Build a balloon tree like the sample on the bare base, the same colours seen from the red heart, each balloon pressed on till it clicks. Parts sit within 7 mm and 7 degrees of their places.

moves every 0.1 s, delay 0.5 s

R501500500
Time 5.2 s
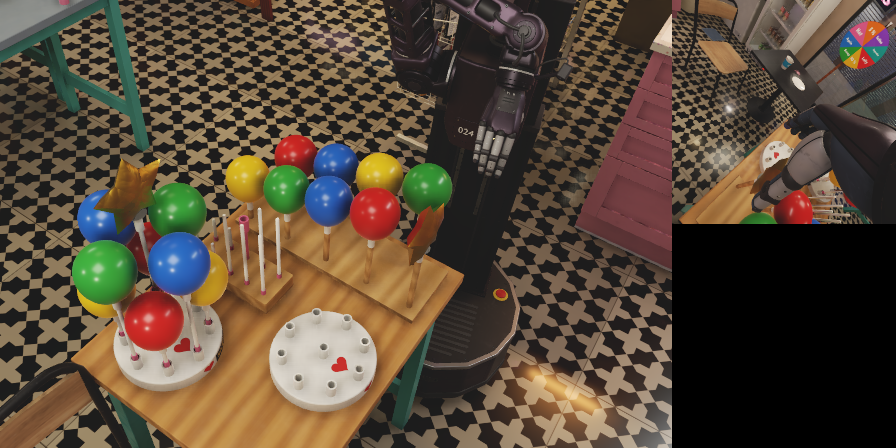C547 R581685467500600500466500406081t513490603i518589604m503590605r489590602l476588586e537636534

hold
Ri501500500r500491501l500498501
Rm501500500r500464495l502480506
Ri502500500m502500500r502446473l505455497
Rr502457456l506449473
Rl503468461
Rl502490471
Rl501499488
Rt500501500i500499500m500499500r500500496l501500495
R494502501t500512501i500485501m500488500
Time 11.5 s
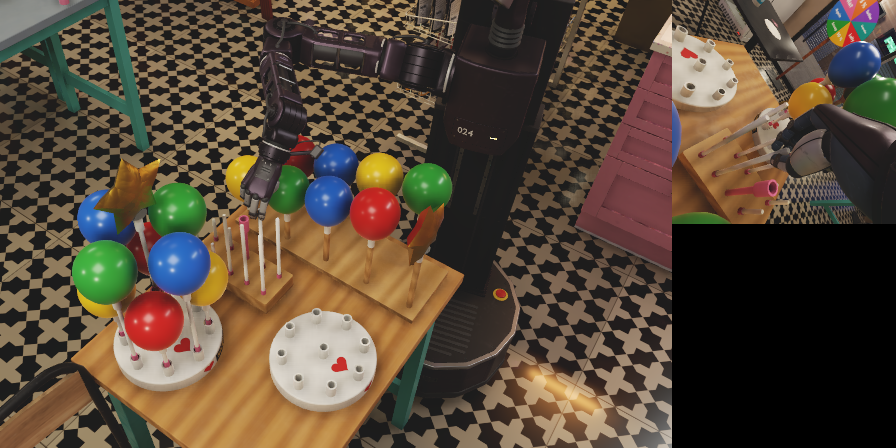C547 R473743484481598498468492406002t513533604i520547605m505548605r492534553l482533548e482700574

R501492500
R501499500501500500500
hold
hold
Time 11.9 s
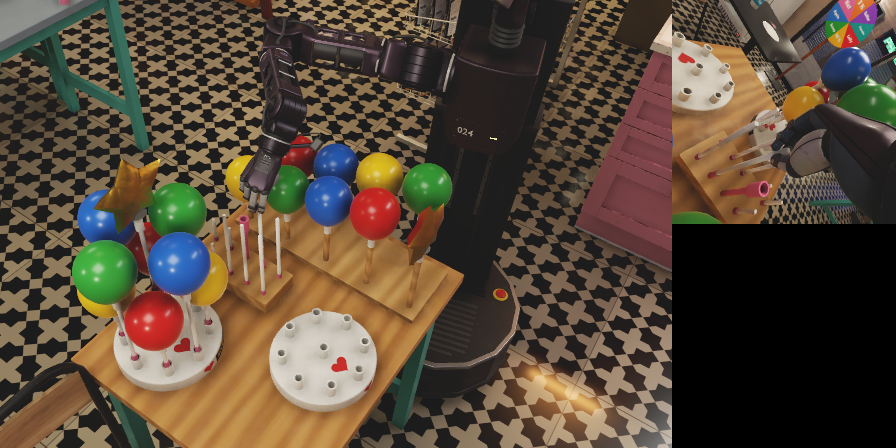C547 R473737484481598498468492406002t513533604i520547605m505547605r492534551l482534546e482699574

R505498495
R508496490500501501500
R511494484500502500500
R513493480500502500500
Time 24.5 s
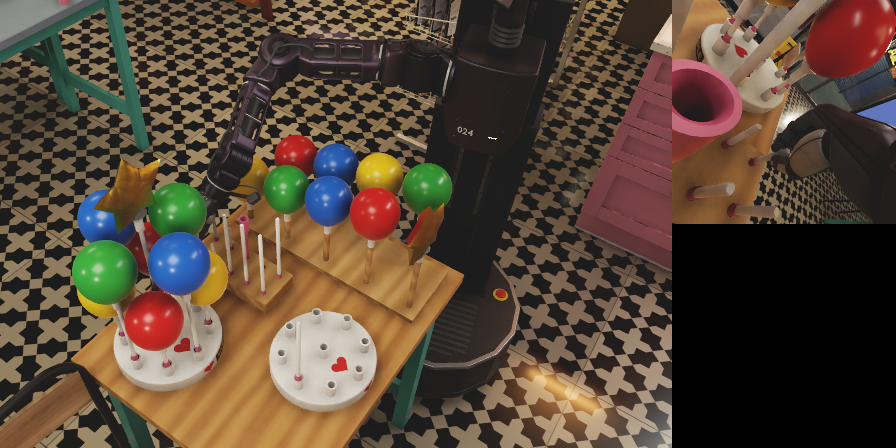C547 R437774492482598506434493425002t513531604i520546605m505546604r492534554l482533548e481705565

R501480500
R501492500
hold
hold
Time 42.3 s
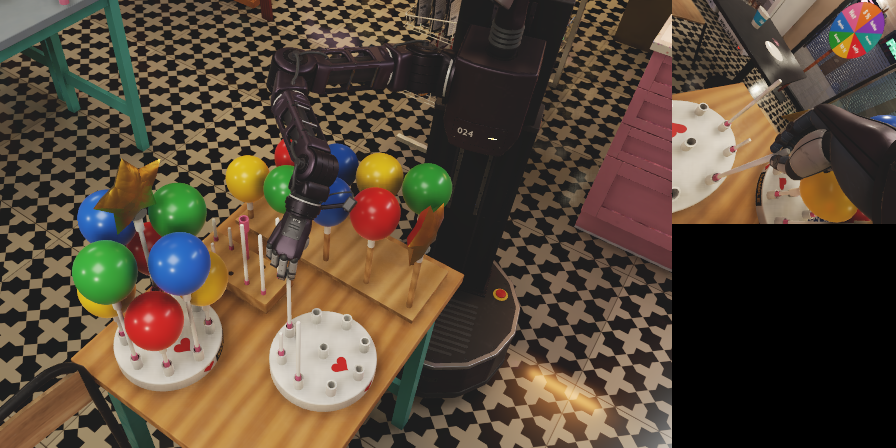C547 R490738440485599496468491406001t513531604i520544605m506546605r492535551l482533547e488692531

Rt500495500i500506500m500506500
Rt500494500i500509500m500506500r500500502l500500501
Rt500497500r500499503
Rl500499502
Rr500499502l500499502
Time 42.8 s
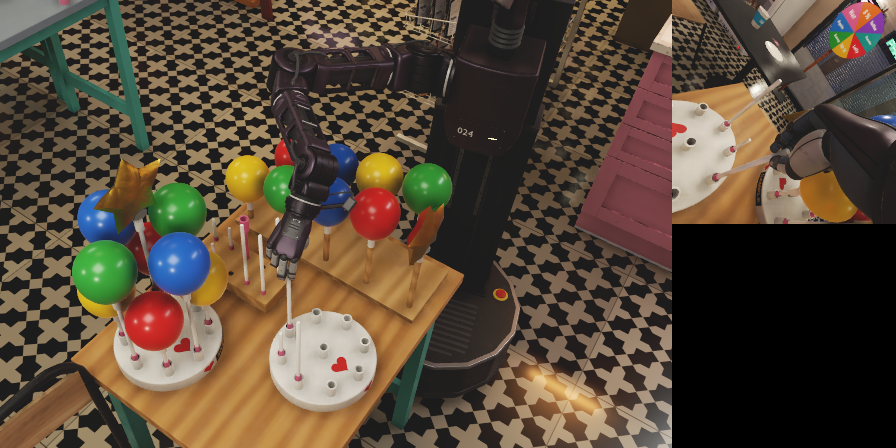C547 R490737440485599496468491406003t513530604i520545605m506547605r492535551l482533547e488692531

Rr500500502l500500501
Rl500500501
hold
hold
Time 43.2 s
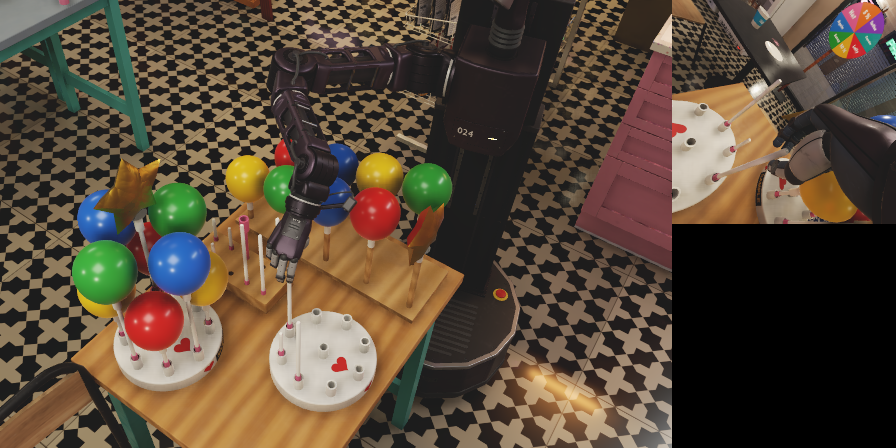C547 R490737440485599496468491406016t513525604i520553605m506553605r492534553l482533547e488692531

R502489501t500496500i500503500m500504500
R501478501
R501467503499497500500
R499462507500493500500e499484511
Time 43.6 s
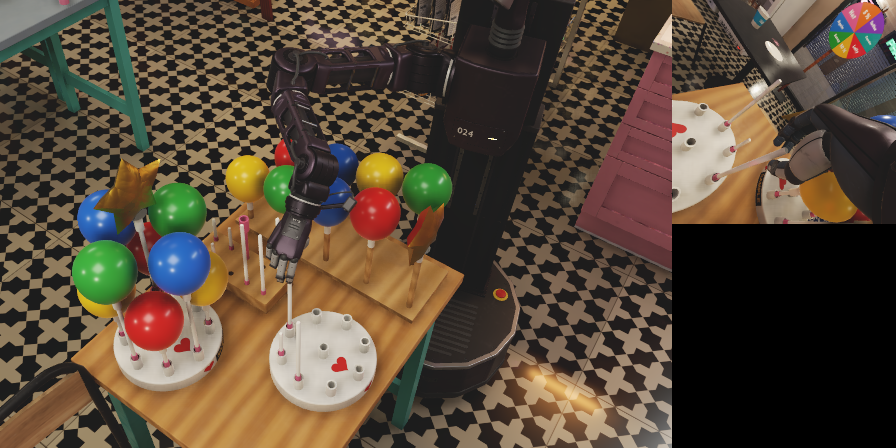C547 R490737440485599496468491406016t513525604i520554605m506554605r492534555l482533549e488692531

R493459518500488501500
R486461529500485501500
R479469538501483501500
R474479542501482501500
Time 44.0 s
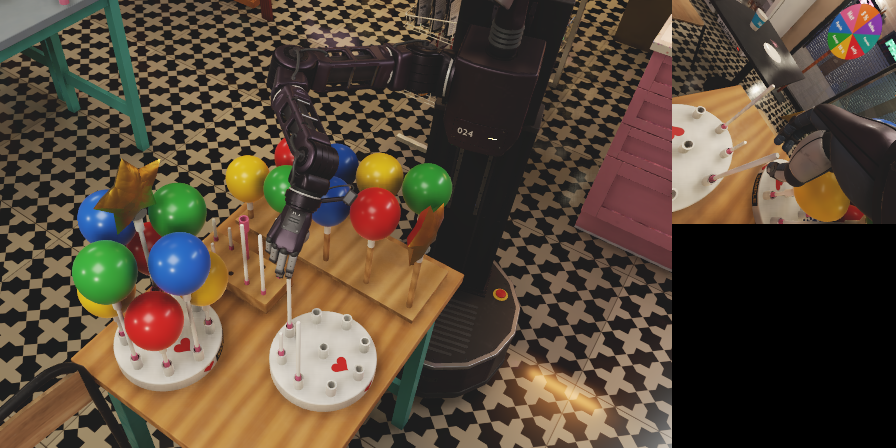C547 R490733441485599495468491406021t513523604i520556605m506556605r492534555l482532550e488690531

R469492544501481501500
R466504542501482501500
R464517538500482501500
R465526533500482501500
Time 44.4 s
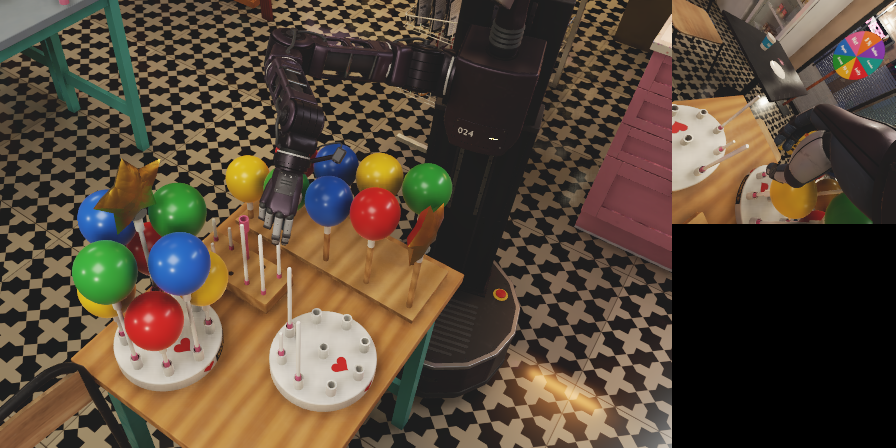C547 R486716449485599492486490402023t513521604i520557605m506557605r492534555l482532550e486686539

R466534529501482501500
R469538525501482501500
R472542521500482502500
R473545518500481502500
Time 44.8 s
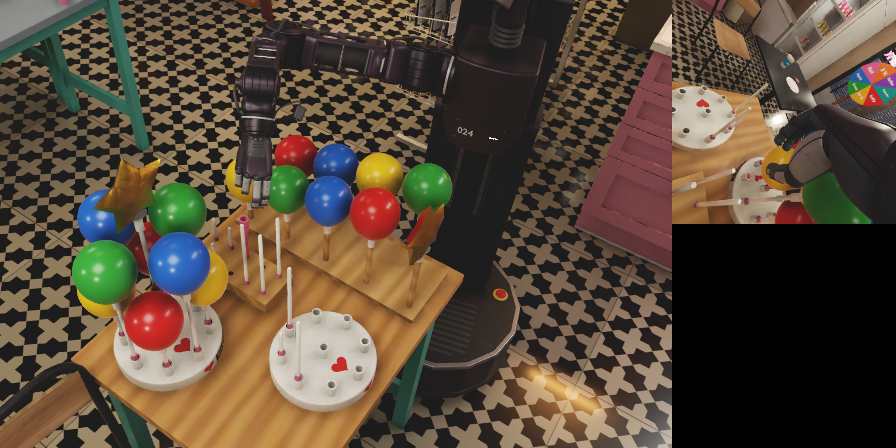C547 R475713465486599490509491401023t513521604i520557605m506557605r492534555l482532550e482691556

R476548515500481501500e500509488
R479550511500482501500e500510480
R483548508500485502500e501512478
R488545505500488502500
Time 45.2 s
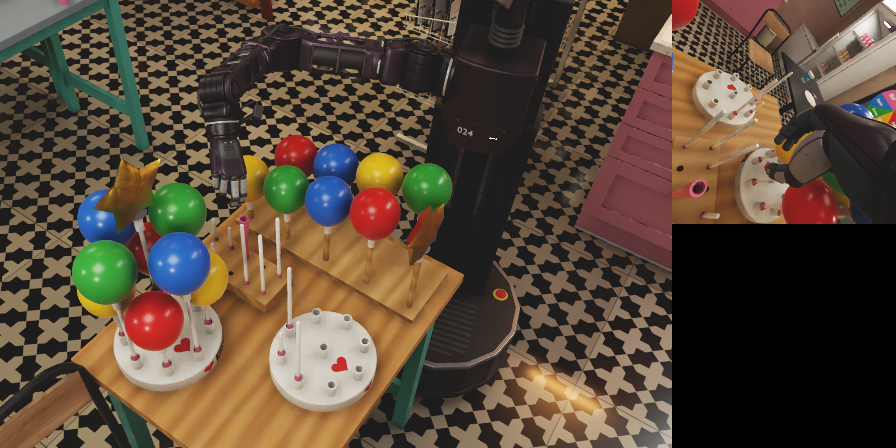C547 R459729479489598486537491407023t513521604i520557605m506557605r492534555l482532550e481699564

R493538504500493501500
R497529502
R500516501
hold
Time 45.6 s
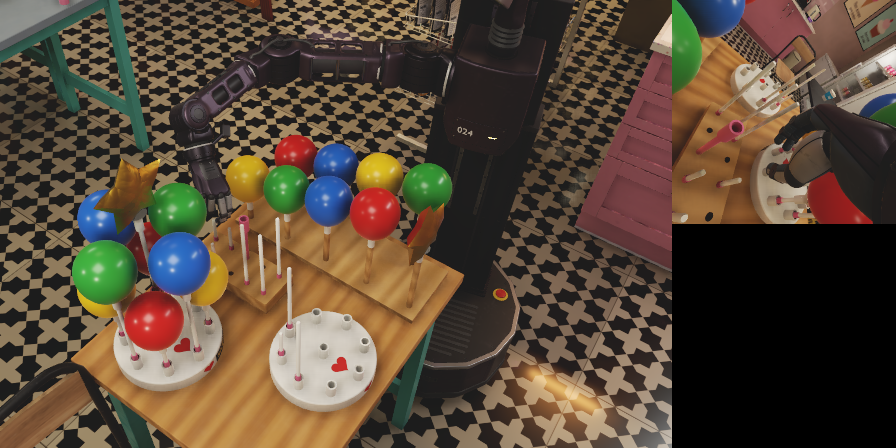C547 R450749485492598483559491420023t513521604i520557605m506557605r492534555l482532550e481703561

hold
hold
R500510498t500504500i500495500m500496500
R499521496
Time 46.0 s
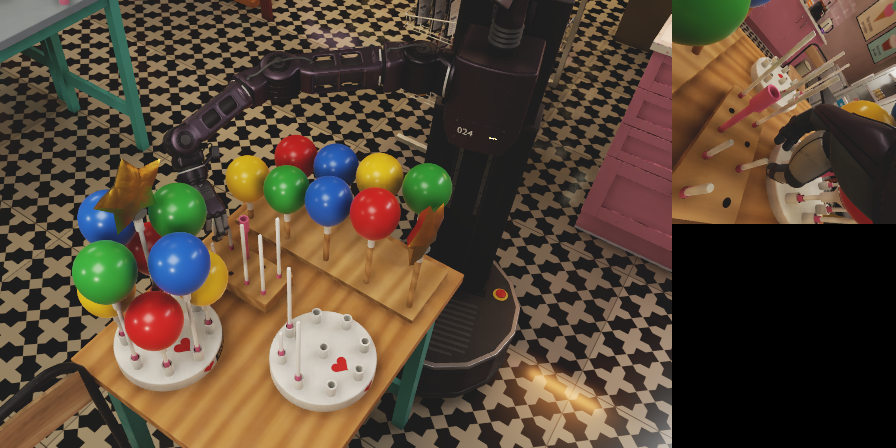C547 R447764487492598483566492425023t513521604i520557605m506557605r492534555l482532550e481709553

R499524495t500504500i500495500m500496500
R500517497t500503500i499495500m500496500
R501509499t500503500i499495500m500496500
Rt500503500i500495500m500496500
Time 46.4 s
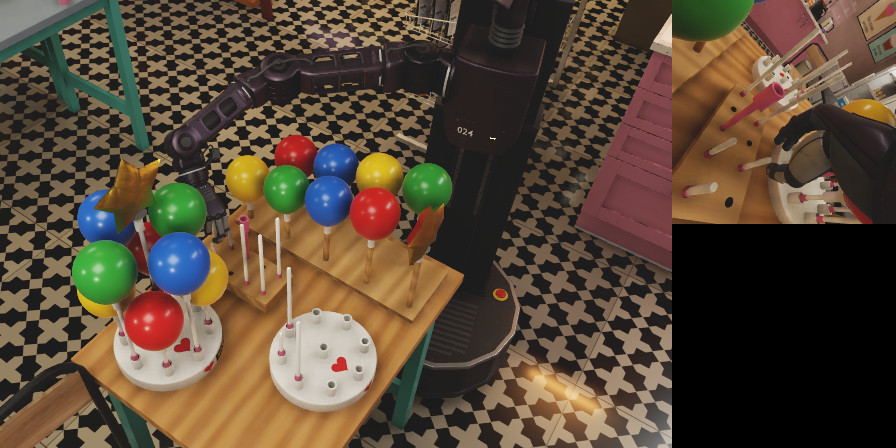C547 R447764487492598483566492425023t513521604i520557605m506557605r492534555l482532550e481710553

Rt500503500m500496500
Rt500503500m500497500
Rt500503500
Ri499498499
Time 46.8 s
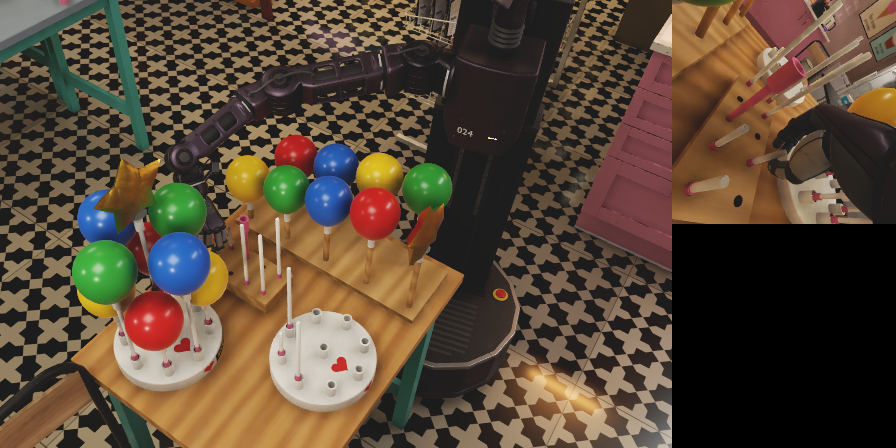C547 R446773485492598483566492425013t513526604i520550605m506552605r492534555l482532550e482714548

Rt500503499m499498499r500500498l501501499
Rt500503499i499496499l501501498
Ri500497500r500500497
Rm500499500l500500498
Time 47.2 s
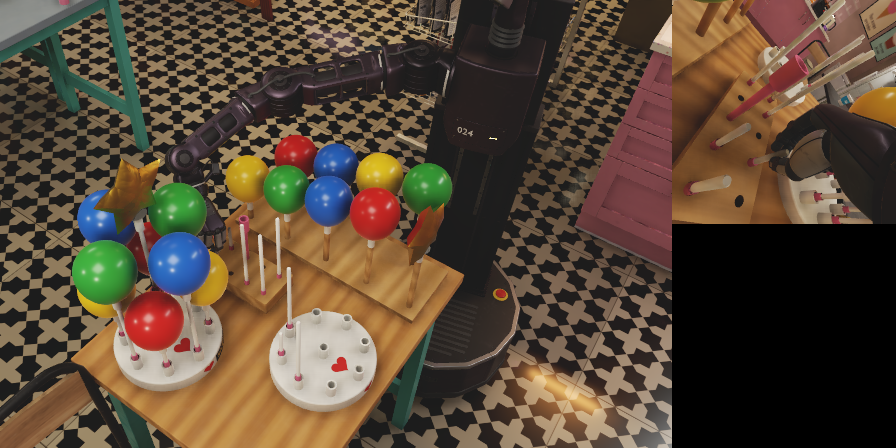C547 R446773485492598483566492425005t513530604i520547605m506548605r492534555l482532550e482715547

R501498500r500500498
R501490500
R502481500t500503499
R502473501r499501499
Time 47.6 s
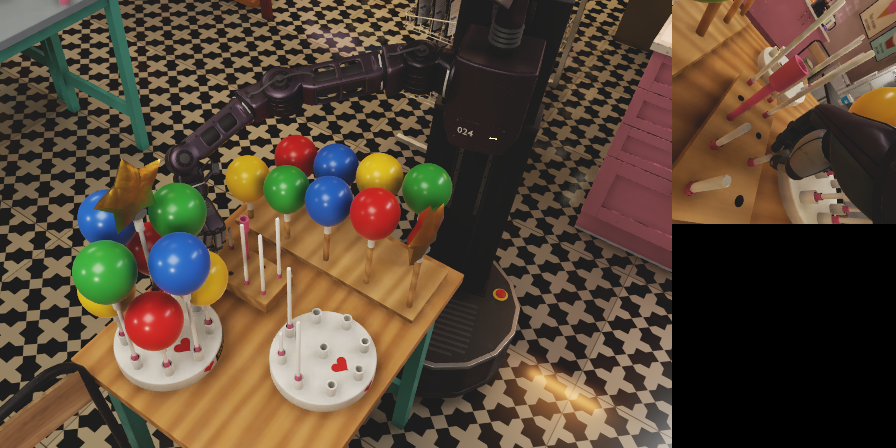C547 R446773485492598483566492425002t513531604i520546605m505546604r492534554l482533549e482715547

R502471501
R502479501m500498499
hold
R501498500i499498499
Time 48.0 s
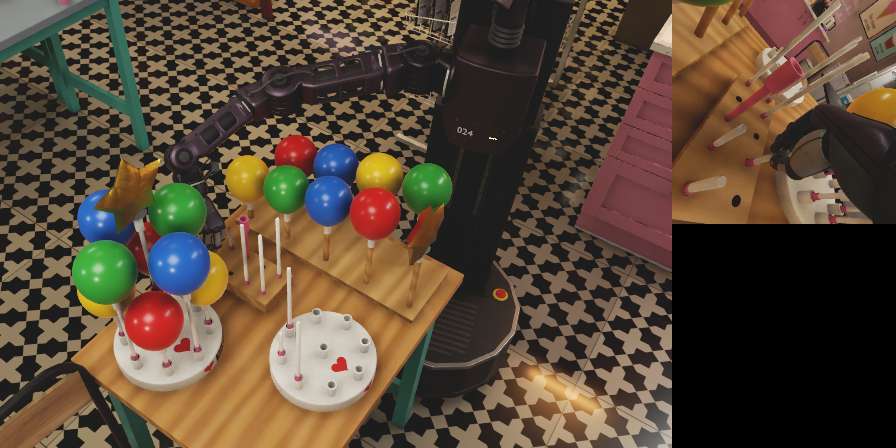C547 R446771485492598483566492425002t513531604i520544605m505546605r492534552l482533547e482714547

hold
hold
R503493501
R505486501500502500500
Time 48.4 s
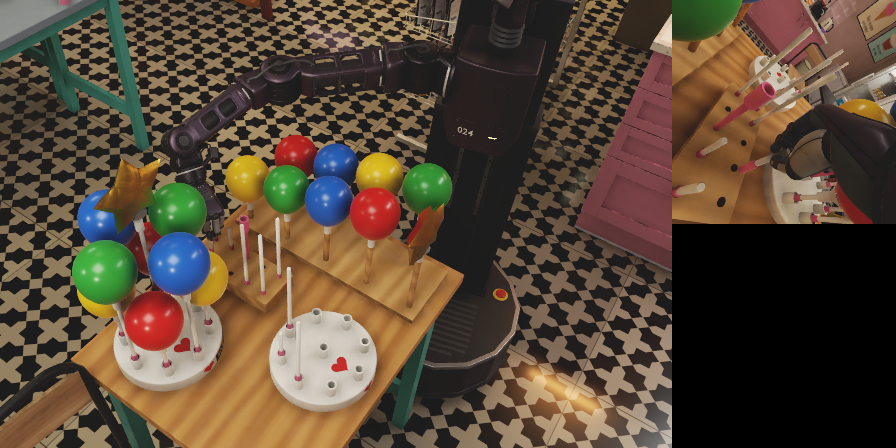C547 R446762485492598483566492425001t513531604i520544605m505546605r491535551l482533547e481710551

R509474500500504500500e497486517
R515465499500505500500e498483520
R522458498500506499500e499483523
R527455497500507499500
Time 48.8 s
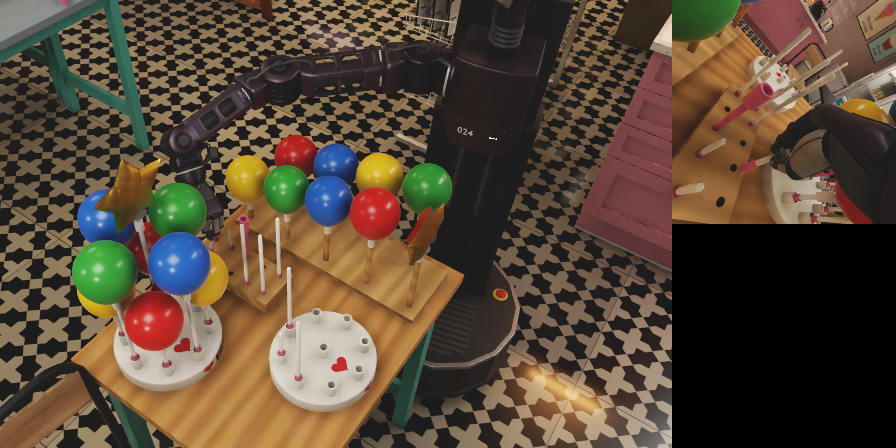C547 R446762485492598483566492425001t513531604i520544605m505546604r491535551l482533547e481710551

R532453495500507499500
R535454492500507499500
R538457489500508498500
R540461487500508498500
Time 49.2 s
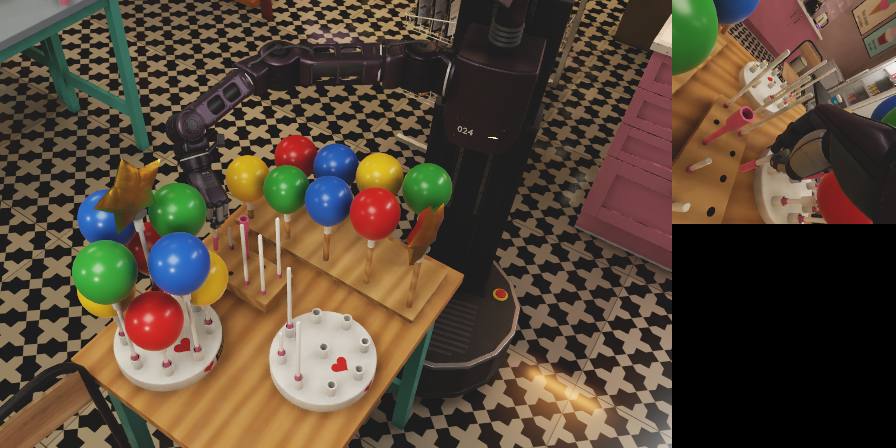C547 R449752485491598483562492422001t513531604i520544605m505546604r491535551l482533547e481705557

R543465483500508498500
R544469479500508498500
R545475474501507498500e503483482
R545481471500507498500
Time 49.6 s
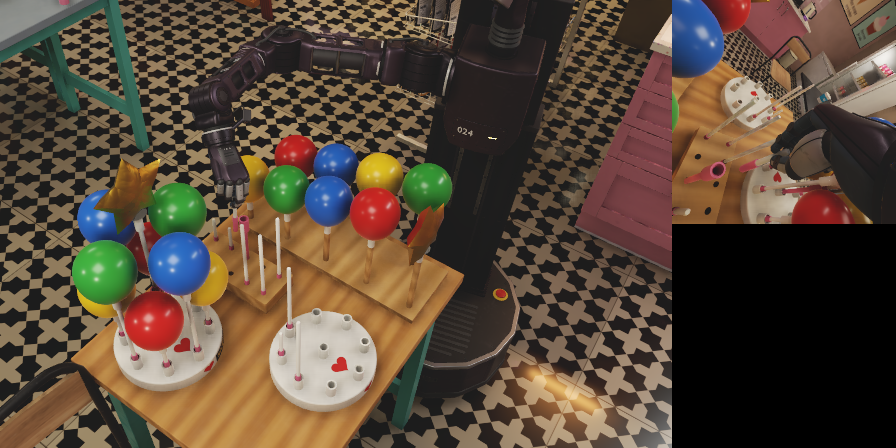C547 R463732482491598484553492415001t513531604i520544605m505546604r491535551l482533547e481700565

R544489466500507499500
R542498462500506499500
R537508459500505499500
R533515458
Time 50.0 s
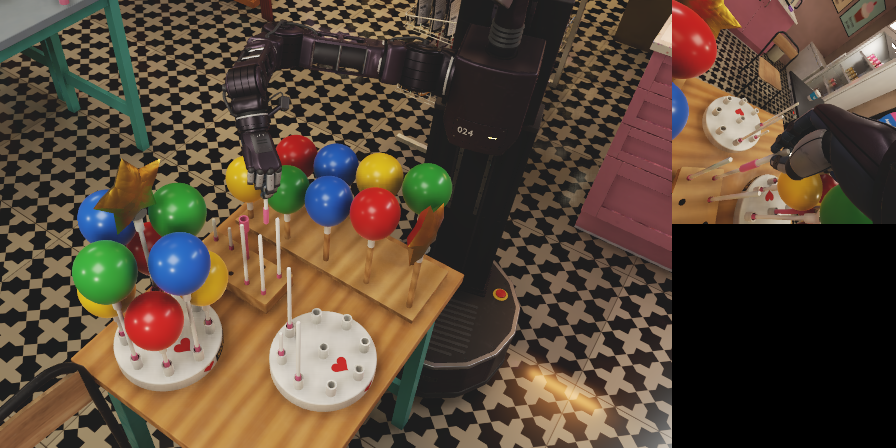C547 R478719475491598485544491410001t513531604i520544605m505546604r491535551l482533547e481696563

R528522458
R524528458e514501461
R520533458
R516535459
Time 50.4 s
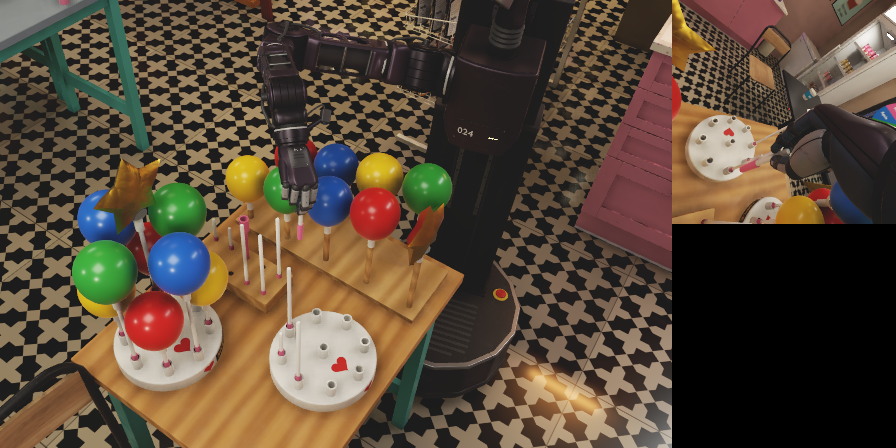C547 R497714458491599487534491406001t513531604i520544605m505546604r491535551l482533547e483689551

R512539459
R509540461499501500500
R507541463
R505539467
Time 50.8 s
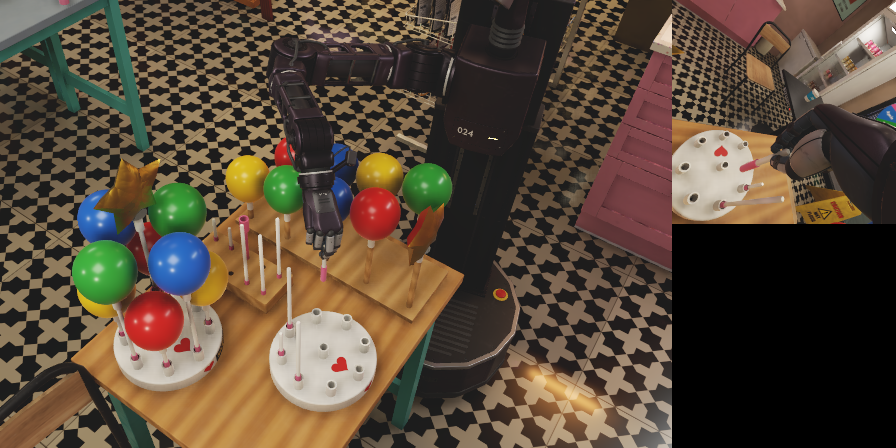C547 R507724440492599487533491406001t513531604i520544605m505546604r491535551l482533547e488688534

R502536471
R500531476
R499522484
R499514491
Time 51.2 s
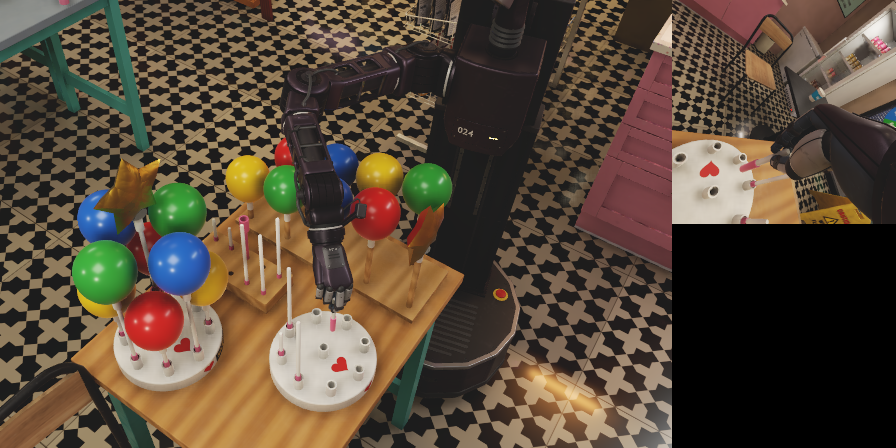C547 R511740423492599487532490406001t513531604i520544605m505546604r491535551l482533547e495694517

R500506496
hold
hold
R500500501
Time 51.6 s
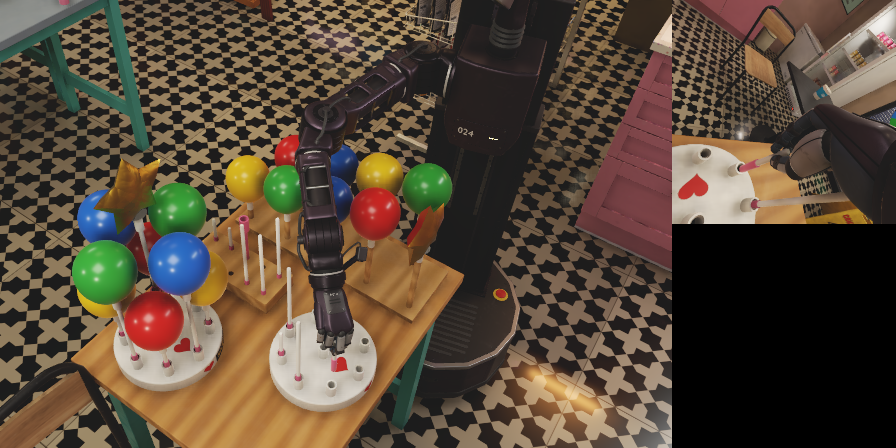C547 R512754411492599487532490406001t513531604i520544605m505546604r491535551l482533547e504705505

hold
R501500500
R501503499
R501506497
R500508496
R501508496
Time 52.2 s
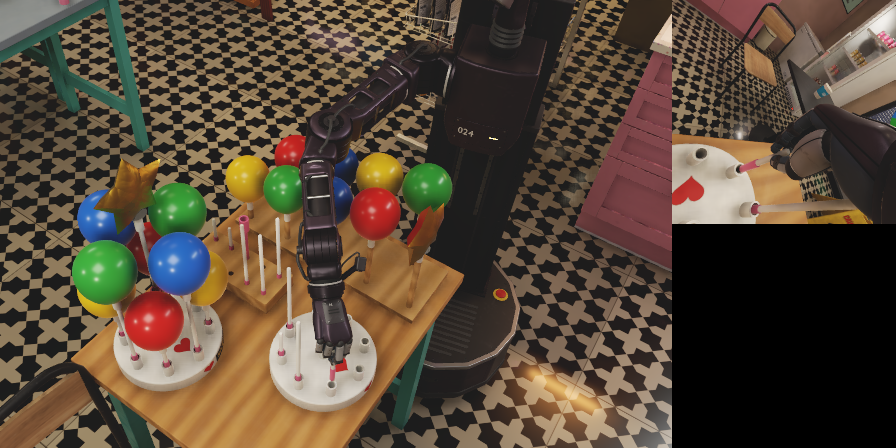C547 R512757409492599487532490406001t513531604i520544605m505546604r491535551l482533547e507708502

R500511497
R500514498
R501510499
hold
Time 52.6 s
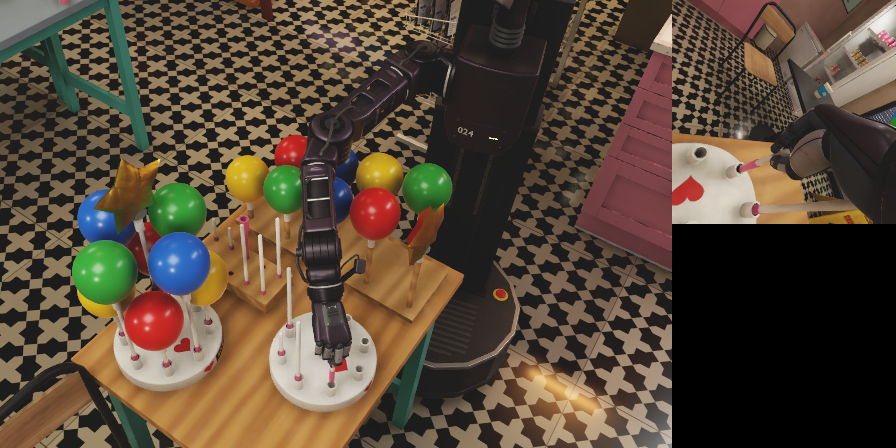C547 R511759408492599487532490406001t513531604i520544605m505546604r491535551l482533547e508709501

R501499501
hold
hold
hold
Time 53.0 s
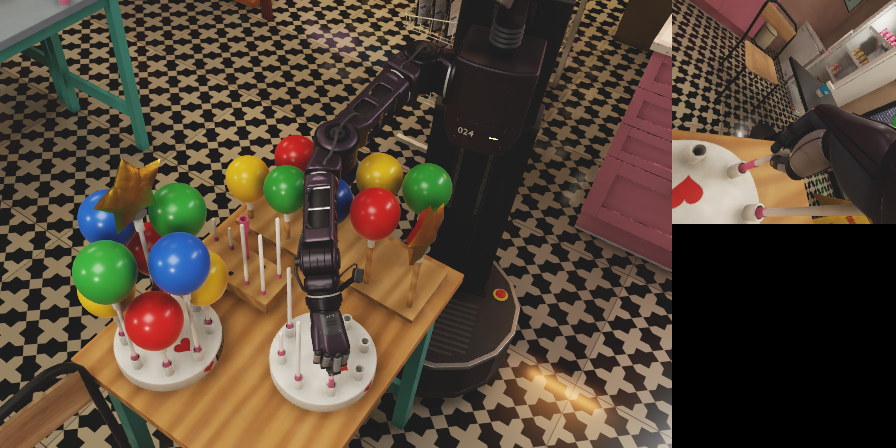C547 R511763407492599487532490406001t513531604i520544605m505546604r491535551l482533547e511713499

hold
R501499502
hold
R501499501
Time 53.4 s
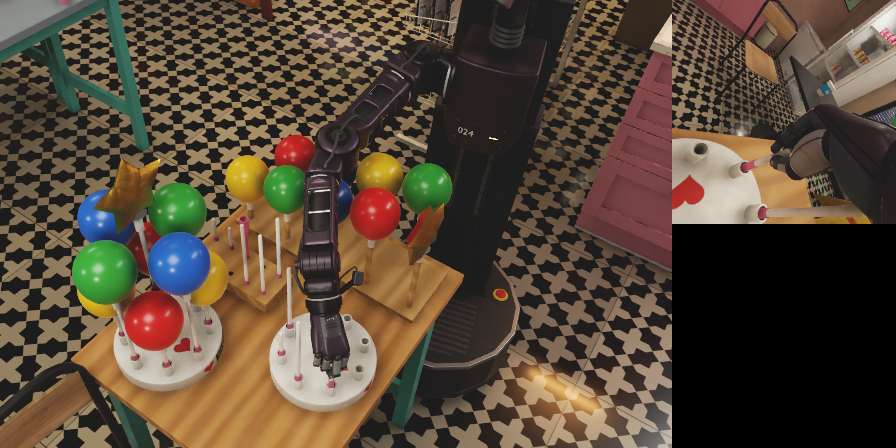C547 R511764407492599487532490406001t513531604i520544605m505546604r491535551l482533547e512713499

hold
hold
R501503502498500500500e496497502
R502506504497500500500e492500506
R501508504497500501500
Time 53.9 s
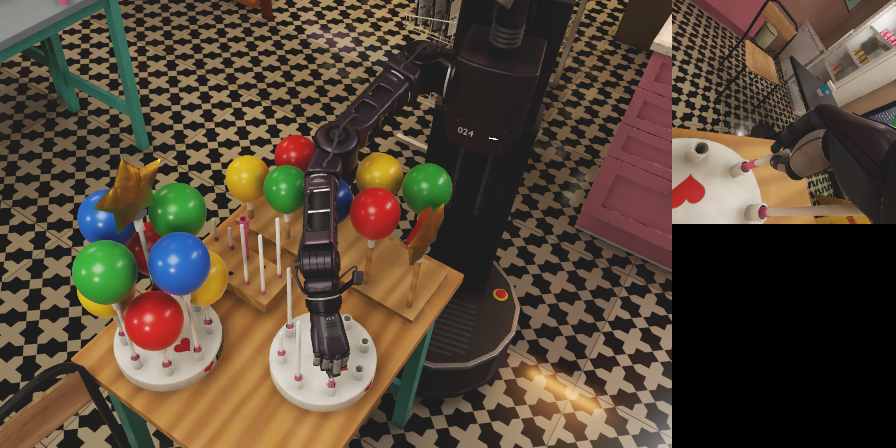C547 R511764407492599487532490406001t513531604i520544605m505546604r491535551l482533547e511713500

R502507503
R501504501499500500500
hold
R501500501
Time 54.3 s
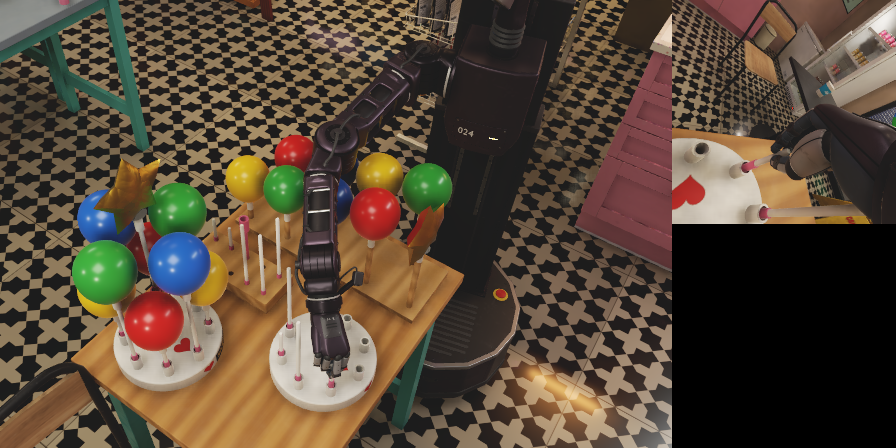C547 R511765407491599485532488406001t513531604i520544605m505546604r491535551l482533547e511713500

hold
Rt501502500
Rt500501500i500499500m500499500
Rt500499500i500501500m500501500
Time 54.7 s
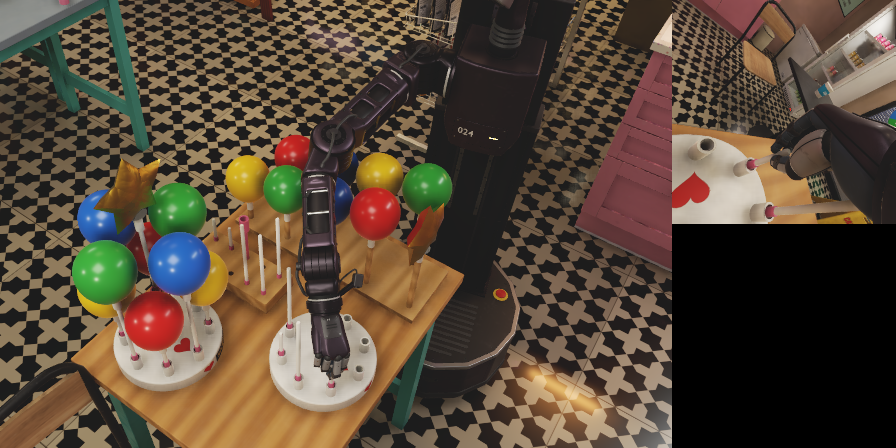C547 R511768408491598483532487406001t513531604i520544605m505546604r491535551l482533547e509714502

Rt500497500i500504500m500504500
Rt500495500i500506500m500506500
Rt500494500i500510500m500507500r500500502l500500501
Rt500497500i500507500m500505501r500499503
Ri500504500l500499502
Rr500499502
Rr500500502l500500501
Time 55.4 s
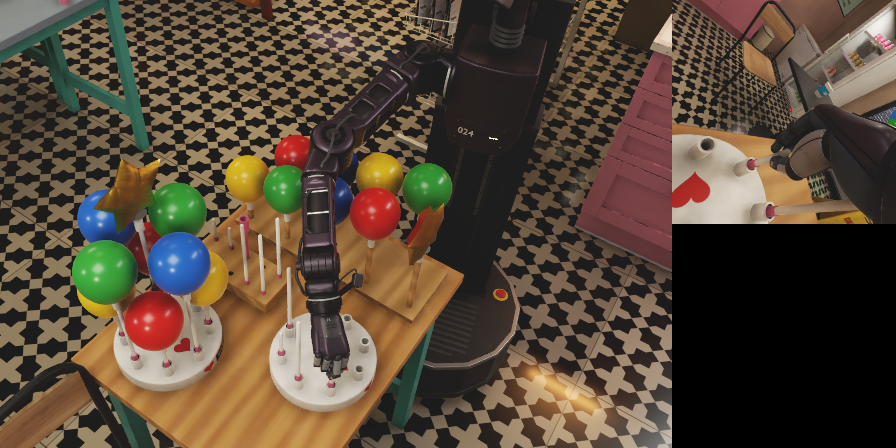C547 R511768408491598483532486406003t513530604i520545605m505546604r491535551l482533547e509714502

Rt500499500l501500501
hold
Rl501500501
hold
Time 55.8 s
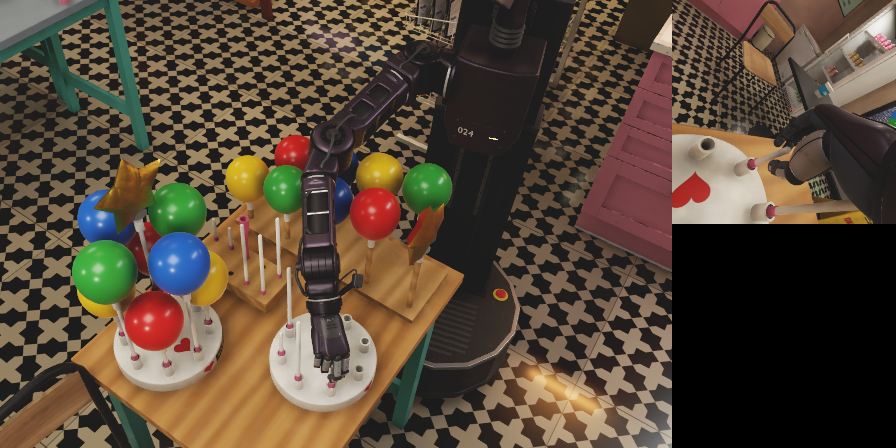C547 R511768408491598483532486406016t513525604i520554605m505554605r491534553l482533548e509714502

hold
R501489501t500493500i500507500m500507500
R501478501t500489500i500511500m500512500
R502470504m500510500
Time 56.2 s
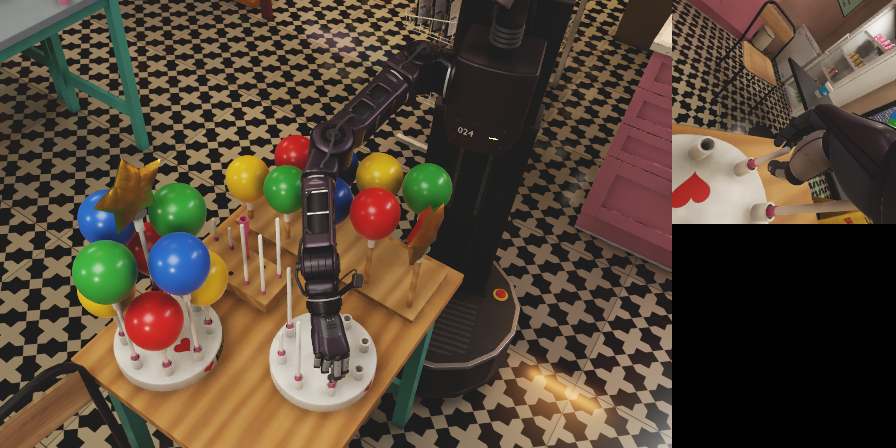C547 R511768408491598483532486406016t513525604i520554605m505554605r491534555l482532549e509714502

R502468509
R502467520
R501467530e473470527
R500466540e470469535
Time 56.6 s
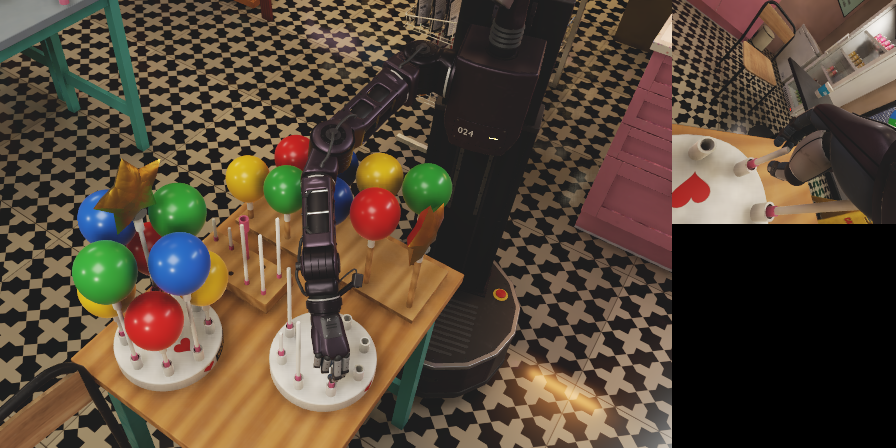C547 R511767408491598483532486406020t512523604i520555605m505555605r491534555l482532550e509714502

R497467545e471473539
R494469547502499499500
R491471549504499498500
R488475549505500498500
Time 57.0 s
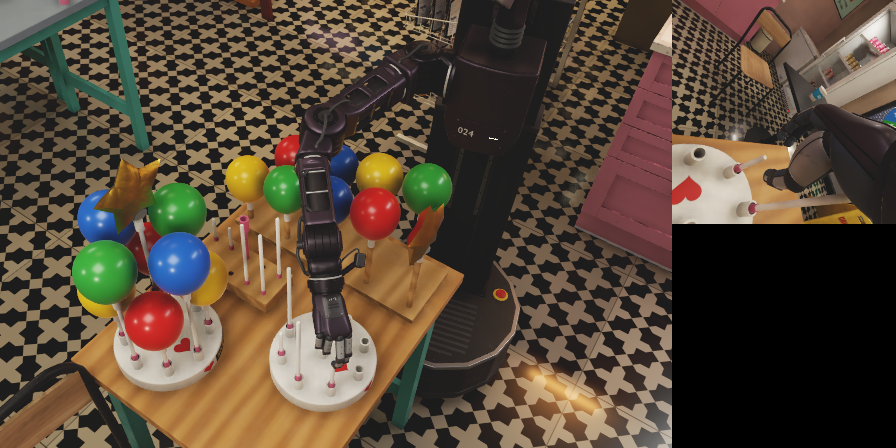C547 R511756410491598483532486406038t512514604i520565605m505565605r491534555l482532550e503705506

R484477550506500498500
R480480548506499498500
R476483548506499498500
R471487547505499498500
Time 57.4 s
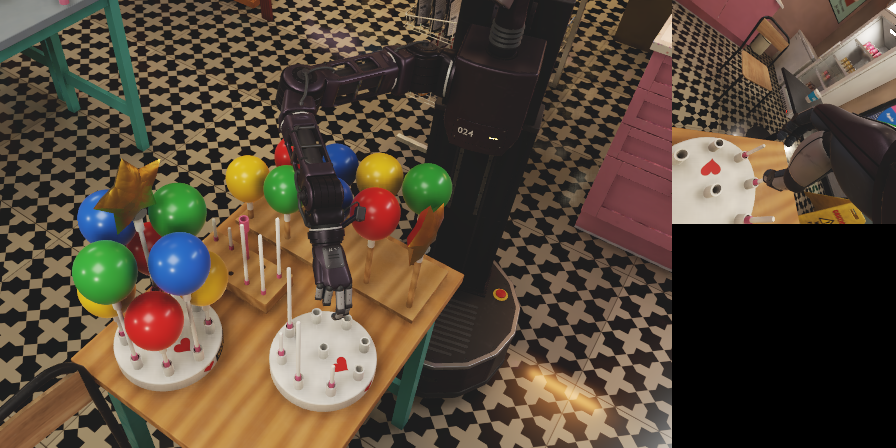C547 R510740429491598483532486406039t512513604i520565605m505565605r491534555l482532550e492694523

R468491546505500497500
R464496543505500497500e494508538
R461501540506499498500e497506533
R459507537
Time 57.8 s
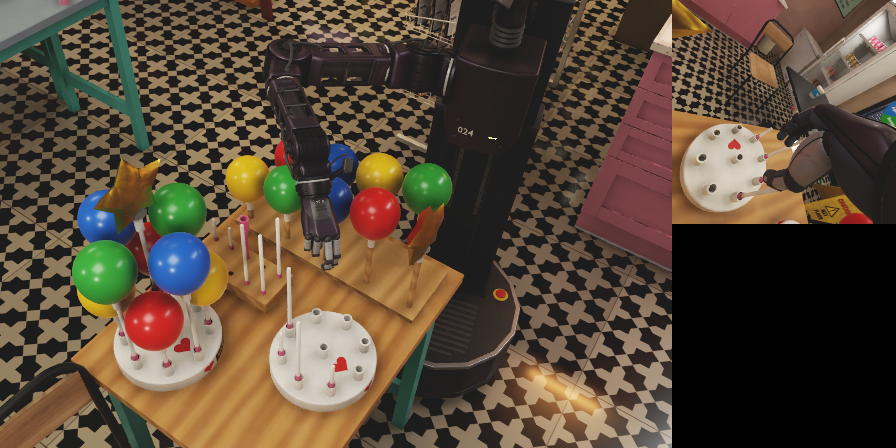C547 R504731449494599489532492406039t512513604i520565605m505565605r491534555l482532550e485692540

R457512534503500499500
R457519529
R458524524
R465530518
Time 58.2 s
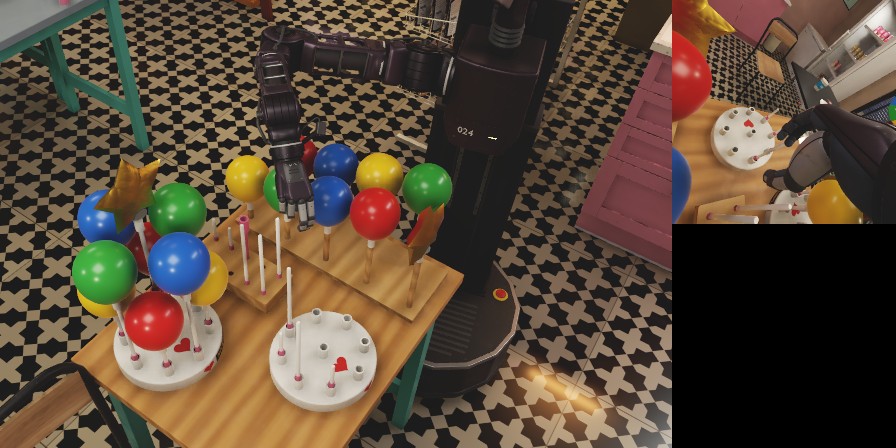C547 R492727469498600496532496405039t512513604i520565605m505565605r491534555l482532550e481695557

R473533512
R485531506
R495525502
R500514501
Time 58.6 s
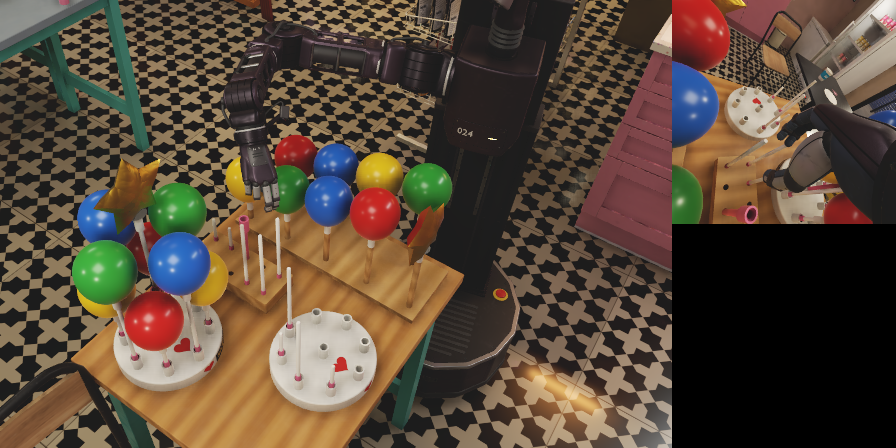C547 R475732484500600500532499405039t512513604i520565605m505565605r491534555l482532550e481699568

hold
hold
hold
hold
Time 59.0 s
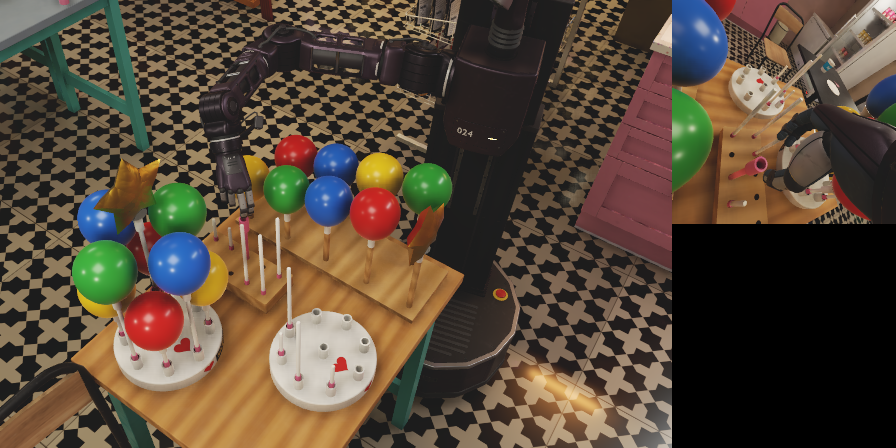C547 R463745490500600500532500405039t512513604i520565605m505565605r491534555l482532550e481703571

hold
R502499499
hold
R501500499
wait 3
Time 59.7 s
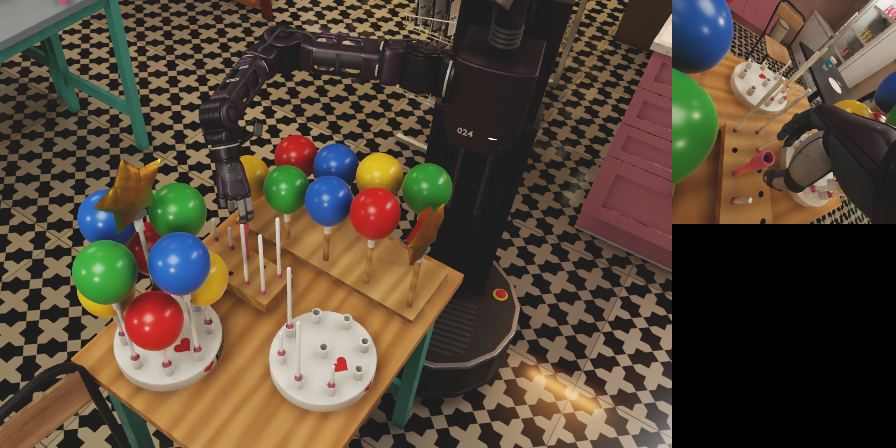C547 R463749490500600500532500405039t512513604i520565605m505565605r491534555l482532550e481704571

R502511500t500505500i500496500m500495500
R503522500
R502524500i500496500m500495500
R501518500t500504500i500496500m500495500
R501509500i500496500m500495500
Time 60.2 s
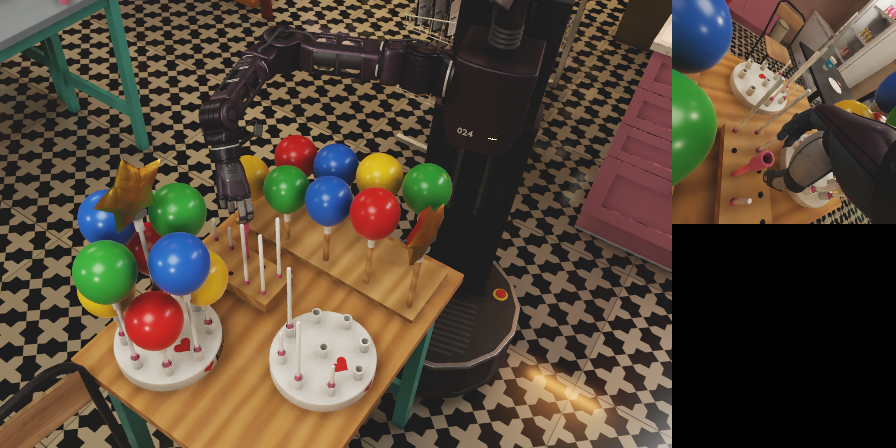C547 R463749490500600500532500405039t512513604i520565605m505565605r491534555l482532550e481704571

Rt500503500i500496500m500495500
Rt500503500i500496500m500495500
Rt500503500i500496500m500495500
Rt500503500i500496500m500495500
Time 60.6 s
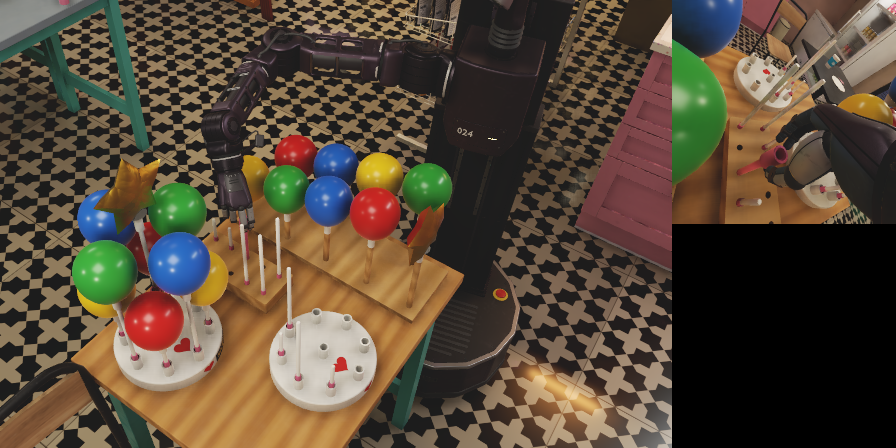C547 R463757490500600500532500405030t513518604i520561605m505560605r491534555l482532550e481705571

Rt500504500i500496500m500495500
Ri500496500m500495500
Rt500499500i500495500m500500499
Rt500503500i500499500m500498499
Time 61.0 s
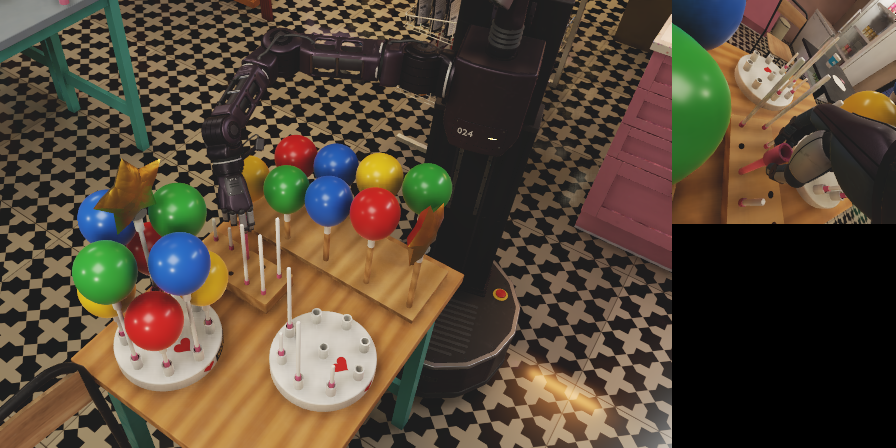C547 R463758490500600500532500405021t513521604i520556605m505554605r491534555l482532550e481705570

R501500500t500508498i500499499m500497498r500500498l500501499
Rt501508498i500500499l500500498
Rt501506499i500498499m500496499r500500497
R501495500l500500498
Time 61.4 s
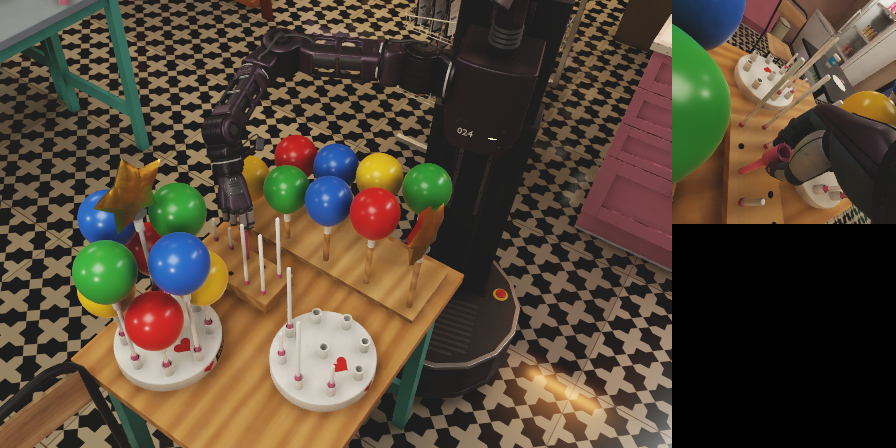C547 R463758490500600500532500405015t513523605i520552605m505549606r491534555l482532550e481705570

R501487500i499497499r500500498
R501477500t500505499r500501498
R502470500
R502474500
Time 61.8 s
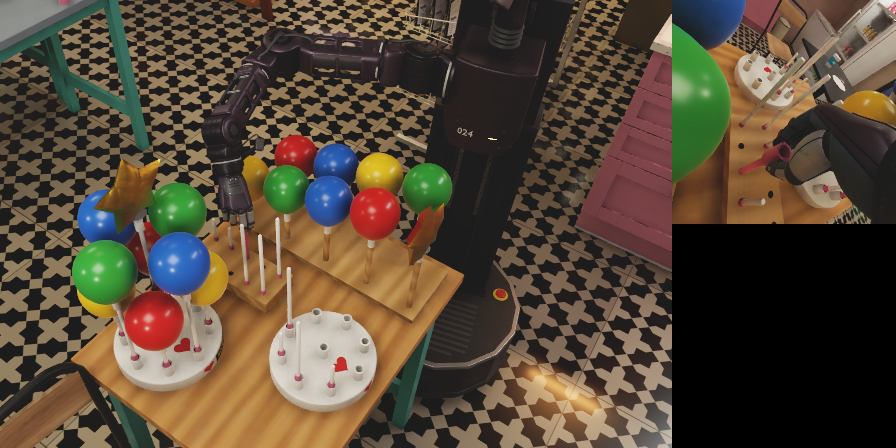C547 R463758490500600500532500405014t513524604i520552605m505549605r491534554l482533548e481705570

R501485500
Rt500506499l500501499
R501500500
hold
